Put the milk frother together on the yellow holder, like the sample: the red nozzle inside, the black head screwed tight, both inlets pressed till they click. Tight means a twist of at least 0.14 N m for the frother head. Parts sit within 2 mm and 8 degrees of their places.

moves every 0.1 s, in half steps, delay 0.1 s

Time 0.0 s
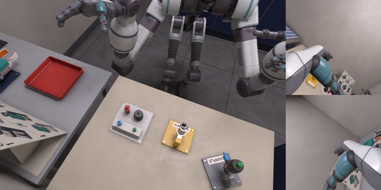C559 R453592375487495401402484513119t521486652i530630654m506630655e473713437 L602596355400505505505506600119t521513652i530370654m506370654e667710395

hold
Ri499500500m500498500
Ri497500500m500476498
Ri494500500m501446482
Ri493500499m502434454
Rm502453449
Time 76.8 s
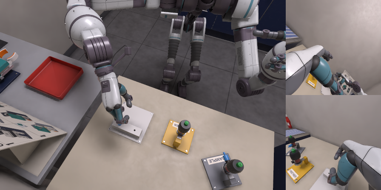C559 R486653322551584483481492402020t524530633i525587635m509554593e423626465 L602596355400505505505506600119t521513652i530370654m506370654e666710395

R466574507506510480500
R488562503
R497546499
R502524499
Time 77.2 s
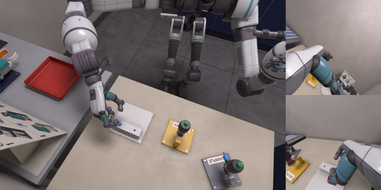C559 R480666323561577483475499403020t524530633i525587635m509554593e422630469 L602596355400506505505506600119t521513652i530370654m506370654e666709395

R500508500500500500500
hold
hold
R499514494t500501500i500498500e501496497
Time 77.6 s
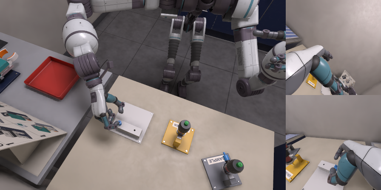C559 R480668323561577483475499403020t524530633i525587635m509554593e422631469 L602596355400505505505506600119t521513652i530370654m506370654e666710395

R499528489t500504500i501495500e503498488
R498538487501500502500
R498540490t500500499i500499500
R497530495t500502499i500498499m500500499
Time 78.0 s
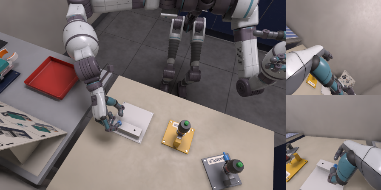C559 R480674321561578483475499403015t524533633i526582635m509554593e422631466 L602596355400505505505506600119t521513652i530370654m506370654e666710395

R497522499t500501500i500499500m500501500
R500512500t500499500
R500508500t500502499i500497499m500500498
R500504500t500501500i500501500m500500501
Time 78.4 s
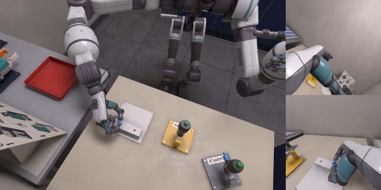C559 R480678321561578483475499403015t524533633i526581635m509555593e422632466 L602596356400505505505506600119t521513652i530370654m506370654e666710395

Rm500500501
hold
hold
Rt499503500i500497500
Rt499504500i500495500
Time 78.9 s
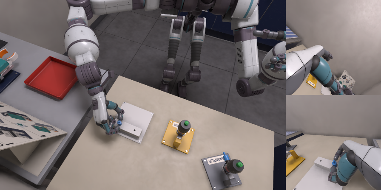C559 R480678321560578483475499403013t524535633i526582635m509555593e422632466 L602596355400505505505506600119t521513652i530370654m506370654e666710395

Rt500504500
Ri500495500
Ri500495500
Rt500502500
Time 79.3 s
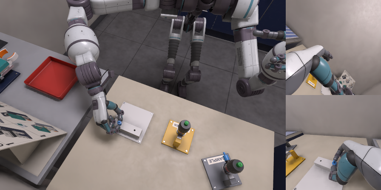C559 R480678321560578483475499403006t524539633i526576635m509555593e422632466 L602596355400505505505506600119t521513652i530370654m506370654e666710395

Rt500499500i500498500
Rt500501499i500499499m500500499
Rt501503498i501496498m500499496
Rt501506497i501494497
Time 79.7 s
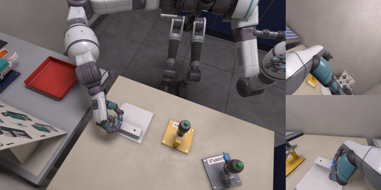C559 R480678321560578483475499403005t524539633i527574635m509555592e422632466 L602596355400505505505506600119t521513652i530370654m506370654e666710395

Rt501505498m500500496
Rt501507498i501494498m500500496
Rm500500496
Rm500500496
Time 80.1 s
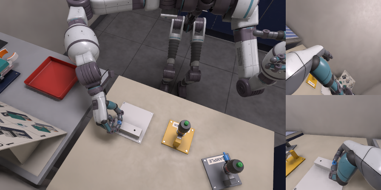C559 R480678321560578483475499403003t524540632i527573635m509554587e422632466 L602596355400505505505506600119t521513652i530370654m506370654e666710395

Rm500500496
R500490500
R500472500m500500496
R500454500
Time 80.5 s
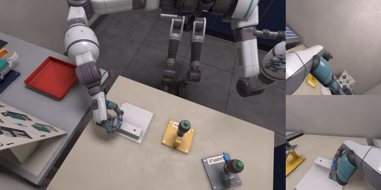C559 R480677321560578483475499403003t524540633i527573635m509554582e422632466 L601596355400505505505506600119t521513652i530370654m506370654e666710395

R501444502
R501454502m500502498
R500474500
hold
